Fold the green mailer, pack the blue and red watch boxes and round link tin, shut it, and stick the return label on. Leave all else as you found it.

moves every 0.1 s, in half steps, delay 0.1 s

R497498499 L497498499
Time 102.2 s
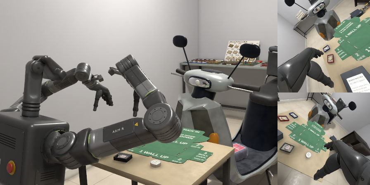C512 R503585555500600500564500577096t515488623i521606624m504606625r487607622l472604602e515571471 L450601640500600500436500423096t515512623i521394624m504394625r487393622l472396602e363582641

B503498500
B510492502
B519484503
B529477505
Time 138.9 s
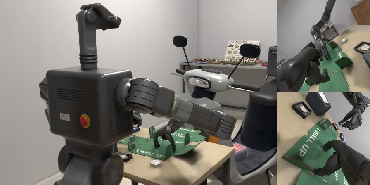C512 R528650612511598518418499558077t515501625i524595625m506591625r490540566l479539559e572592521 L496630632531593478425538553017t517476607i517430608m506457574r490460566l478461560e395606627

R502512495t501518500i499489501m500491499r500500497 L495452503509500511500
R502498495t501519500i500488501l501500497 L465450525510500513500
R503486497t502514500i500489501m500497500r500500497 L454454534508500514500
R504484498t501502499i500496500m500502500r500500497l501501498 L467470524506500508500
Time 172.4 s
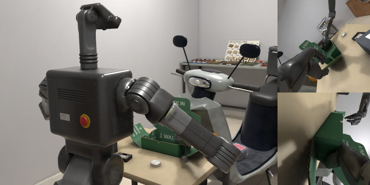C512 R556647612551553568420500560000t511540623i523552625m506551624r490543556l478542551e565607490 L481624652541591490430538560022t515472625i524435625m506435625r490460566l479460559e385598629

L491526509493502490500t500505500i500495500m500494500
L483552515485504483500t500511500i500489500m500489500
L487572510485504481500t500515500i500485500m500484500
L504568500488504483500t500514500i500486500m500486500e524532485
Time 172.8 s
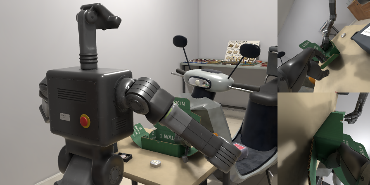C512 R556647612551553568420500560000t511540623i523552625m506551624r490543556l478542551e565607490 L479633653550585482436550558041t515481625i524425626m506425625r490460566l479460559e387603626

L535530475489504485500i500491500
L563488456490504487500m500495500
L580472444491504489500
L580474444493502490500
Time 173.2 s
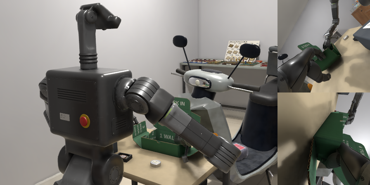C512 R556647611551553568420500560000t511540623i523552625m506551624r490543556l478542551e565607490 L489634646557578474443561556059t515490625i524416626m506415625r490460566l479460559e394609624

L571478450492502488500m501500500
L558482458492502488500e530516493
L549494467491502489500
R496518495 L544508471491502491500i500498500
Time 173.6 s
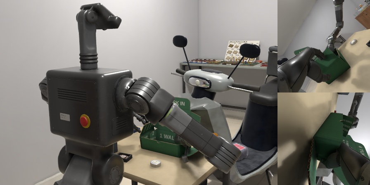C512 R556647611551553568420500560000t511540623i523552625m506551624r490543556l478542551e565607490 L503631636563571469449568553059t515490625i524417626m507415625r490460566l479460559e401613622

L540522473
L533530476503500501500
L524534480511496515500
L516530486517494523500
